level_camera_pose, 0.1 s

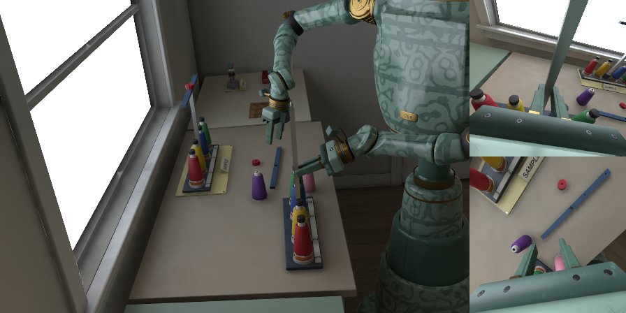R 51 761 1625, -19 98 7, 66 7 74, 42. L 107 730 1321, -93 37 6, 7 1 100, 13. Base. Camera 936, -5 45 89, 99 11 0
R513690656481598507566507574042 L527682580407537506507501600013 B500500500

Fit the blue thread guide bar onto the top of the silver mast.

R513700667489599511590505543042 L527688581408537507508501600007
